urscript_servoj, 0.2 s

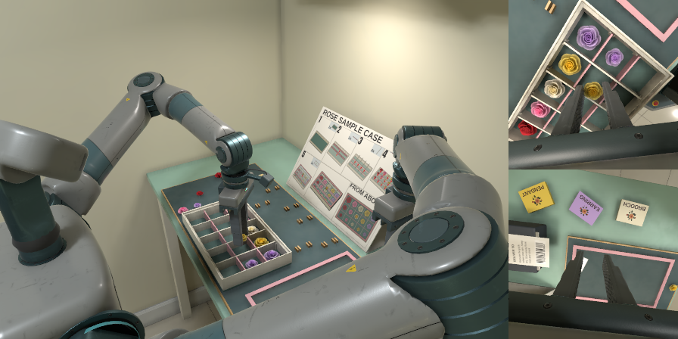R joints 131 35 -126 92 -58 81 -39, 627 -257 172, 0 0 -100, -99 13 0, 34. L joints 116 32 -107 122 -72 77 31, 483 115 73, 0 0 -100, -80 -60 0, 32. Torso joints 527. Base. Camera 76 -582 727, 48 73 -49, 82 -57 -5
servoj([2.2840, 0.6190, -2.1926, 1.6007, -1.0117, 1.4151, -0.6803]) # right
rq_move(188) # right
servoj([2.0316, 0.5600, -1.8721, 2.1265, -1.2649, 1.3374, 0.5425]) # left
rq_move(191) # left
set_torso([0.527])
set_base([0.000, 0.000, 0.0000])

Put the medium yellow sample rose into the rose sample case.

servoj([2.0198, 0.5515, -1.8741, 2.1365, -1.2765, 1.3222, 0.5611]) # left
rq_move(206) # left
set_base([0.000, 0.000, -0.0003])
